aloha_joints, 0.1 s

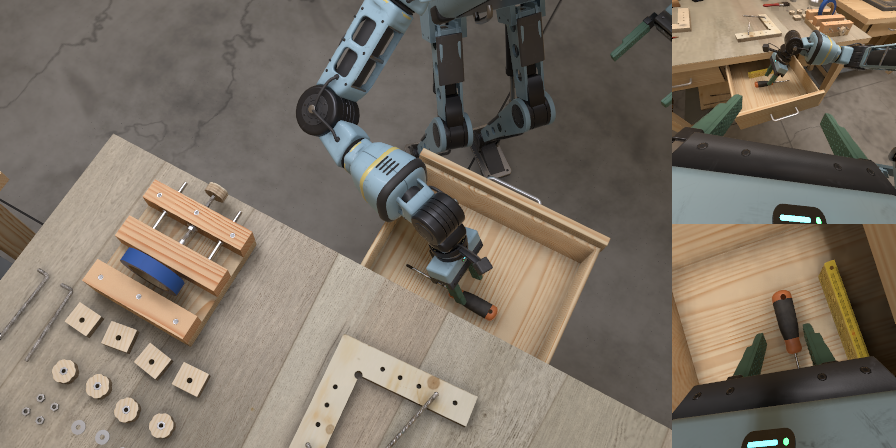R joints 63 46 -33 98 -123 71 -12, 591 -302 56, 42 27 -86, 63 -77 7, 52. L joints 81 29 -29 142 -108 82 10, 390 30 351, 30 -82 -49, -95 -29 -11, 110. Torso joints 360. Camera 884 -636 1340, -35 9 -93, 27 96 -1
[1.418, 0.502, -0.511, 2.471, -1.876, 1.436, 0.177, 1.00, 1.092, 0.805, -0.568, 1.703, -2.147, 1.245, -0.210, 0.47, 0.360]

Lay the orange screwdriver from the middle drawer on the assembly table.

[1.418, 0.502, -0.511, 2.472, -1.876, 1.436, 0.176, 1.00, 1.087, 0.765, -0.579, 1.617, -2.142, 1.165, -0.294, 0.47, 0.360]
